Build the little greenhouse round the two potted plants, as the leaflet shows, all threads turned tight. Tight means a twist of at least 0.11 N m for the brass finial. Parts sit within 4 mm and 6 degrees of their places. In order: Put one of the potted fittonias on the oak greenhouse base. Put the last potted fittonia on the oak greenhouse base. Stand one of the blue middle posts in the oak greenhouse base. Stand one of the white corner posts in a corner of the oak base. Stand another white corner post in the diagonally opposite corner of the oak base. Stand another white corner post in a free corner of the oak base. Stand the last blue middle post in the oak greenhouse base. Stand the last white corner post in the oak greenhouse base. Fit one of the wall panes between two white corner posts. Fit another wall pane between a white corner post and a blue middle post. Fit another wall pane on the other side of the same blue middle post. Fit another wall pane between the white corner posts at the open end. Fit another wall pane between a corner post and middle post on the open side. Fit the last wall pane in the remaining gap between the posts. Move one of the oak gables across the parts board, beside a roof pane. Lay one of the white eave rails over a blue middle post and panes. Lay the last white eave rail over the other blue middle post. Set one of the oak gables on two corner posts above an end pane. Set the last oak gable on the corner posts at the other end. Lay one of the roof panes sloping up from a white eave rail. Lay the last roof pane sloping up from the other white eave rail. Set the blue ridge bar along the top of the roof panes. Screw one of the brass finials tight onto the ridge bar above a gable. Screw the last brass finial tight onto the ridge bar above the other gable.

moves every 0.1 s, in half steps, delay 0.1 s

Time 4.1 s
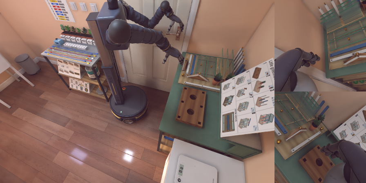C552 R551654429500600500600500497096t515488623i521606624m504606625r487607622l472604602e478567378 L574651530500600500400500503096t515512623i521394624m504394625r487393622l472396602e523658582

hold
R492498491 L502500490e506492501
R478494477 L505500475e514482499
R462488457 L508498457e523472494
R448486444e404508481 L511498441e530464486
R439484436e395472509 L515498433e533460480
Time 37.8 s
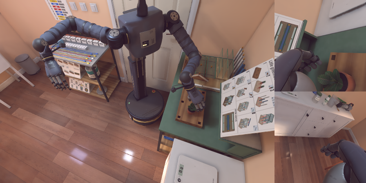C552 R378640386500600500546500411096t515488623i521606624m504606625r487607622l472604602e381598482 L583696365526596508461503592075t515499624i522408625m504408625r488408621l472406608e600665453

hold
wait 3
Lt501501500i499498501m500505499r500501500
Lt501505500i497493500m500526490r500517497l501508502
Lt500510499i495490499m501541473r501543480l504532500
Lt500512499i495490498m502539457r502547459l507553479
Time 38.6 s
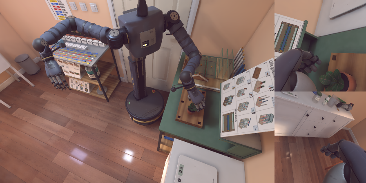C552 R378640386500600500546500411096t515488623i521606624m504606625r487607622l472604602e381598482 L583695365526596508461502592072t515502624i520403625m504425620r488418620l473412610e600665453

Lm502522465r502532450l505545455
Li498497499r501511465l502520454
Lm500502493
Lm500501494r500500496l500499493
Lm500500495l501500498
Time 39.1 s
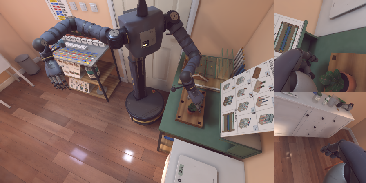C552 R378640386500600500546500411096t515488623i521606624m504606625r487607622l472604602e381598482 L583695365526596508461502592071t515512623i515395624m506457578r490460567l478461562e600665453

Lt500494501i500505501l501500498
L501484502500502500500t500485501i500517502
L503464503500504500500t500485501i500518502
L509438505500506500500t500488500i500514501
L519420513500508500500t500488500i500512500
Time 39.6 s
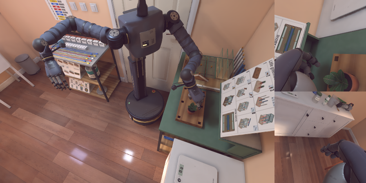C552 R378640386500600500546500411096t515488623i521606624m504606625r487607622l472604602e381598482 L583690366526596508463502593049t515497624i515411626m506456574r490460566l479461560e601664453

L533412524500510503500t500487500i500510500
L546418534500512503500t500487500i500511500
L561430543501512502500t500489500
L572444549501514502500t500492500i500506500e560472551
L579456554500514503500t500501500e563474567
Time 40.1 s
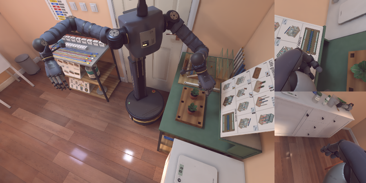C552 R378640386500600500546500411096t515488623i521606624m504606625r487607622l472604602e381598482 L595669374525597505473502596024t515480625i515426626m506456574r490460566l479461560e611657457

L582466559500514503500t501496499i501510498m500500498r500500498l500499498
L582470562501516502500t500500499i500502500m501500500r500500499l500499499
L582470559501516502500t500493499i500507499m500500499r500500499
L582474559501516504500t499501500i499498500m500500501r500500501l500500501
L584478561501516504500t500500501i500498500
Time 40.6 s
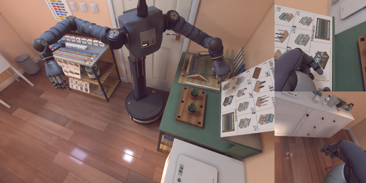C552 R378640386500600500546500411096t515488623i521606624m504606625r487607622l472604602e381598482 L614661388525597502485502599018t515477624i515432625m507457573r490460565l479461559e626651477

L584480561501518502500
L585484559501518502500
L587490561500516503500
L587492561500516503500
L585496562503518503500
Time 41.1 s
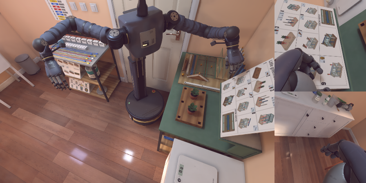C552 R378640386500600500546500411096t515488623i521606624m504606625r487607622l472604602e381598482 L640656406522598498503501600019t515477625i516430625m506457574r490460566l478461560e633644500

L585500562503518503500
L585506562501516502500
L587510561501516502500
L587514561501516502500
L584518561501514502500
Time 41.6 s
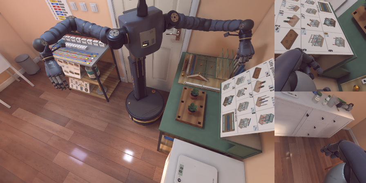C552 R378640386500600500546500411096t515488623i521606624m504606625r487607622l472604602e381598482 L663657422519598496519500598019t515477625i516430625m506457574r490460566l478461560e634637515

L584520561501514502500
L584520561501514502500
L582522559501514502500
L581526557501512502500
L576534554502512499500
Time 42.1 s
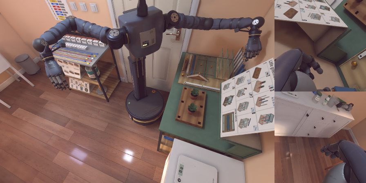C552 R378640386500600500546500411096t515488623i521606624m504606625r487607622l472604602e381598482 L685663438517598494531501595019t515477625i516430625m506457574r490460566l478461560e634636516

L568544548502510499500
L544546531503506500500
L519542513
L505526503502502499500
L501510502
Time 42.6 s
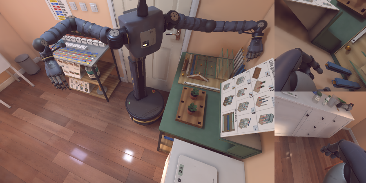C552 R378640386500600500546500411096t515488623i521606624m504606625r487607622l472604602e381598482 L697673447515599494537500593019t515477625i516430625m506457574r490460566l478461560e635636509

hold
hold
L502520499
L502540496
L502552496
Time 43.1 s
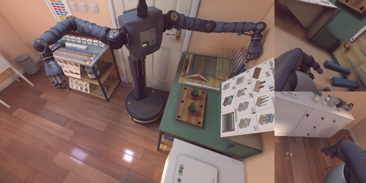C552 R378640386500600500546500411096t515488623i521606624m504606625r487607622l472604602e381598482 L698677447516599494538500593019t515477625i516430625m506457574r490460566l478461560e635637508

L502554499
L500550500
L500540500
L500524500
hold
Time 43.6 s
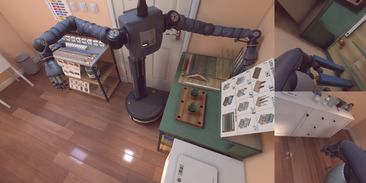C552 R378640386500600500546500411096t515488623i521606624m504606625r487607622l472604602e381598482 L698689446516599494538500593019t515477625i516430625m506457574r490460566l478461560e634642506

hold
Lt500495500i500503500
Lt500494500i500504500
Lt500494500
Lt500495500i500504500
Lt500495500i500504500
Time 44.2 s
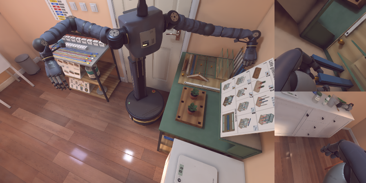C552 R378640386500600500546500411096t515488623i521606624m504606625r487607622l472604602e381598482 L698689446516599494538500593012t515472625i516433625m506457574r490460566l478461560e634642506

Lt500495500i500504500
Lt500495500i500504500
Lt500499500i500501500
Lt500493498i500507498m500500499r500500499l501500499
Lt501487495i502513495m500500497r500500497l501500497
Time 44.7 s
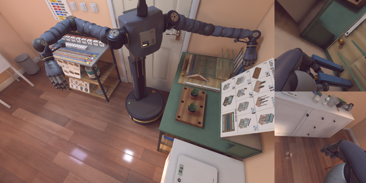C552 R378640386500600500546500411096t515488623i521606624m504606625r487607622l472604602e381598482 L698689446516599494538500593006t515467625i516436626m506457574r490460566l478461560e634642506

L500498500t501483494i502517494
L500486500m500500497r500500497
L500474500t501483494m500500497r500500497l501500497
L499468498i503516495m500500497
L499472498m500500497r500500497
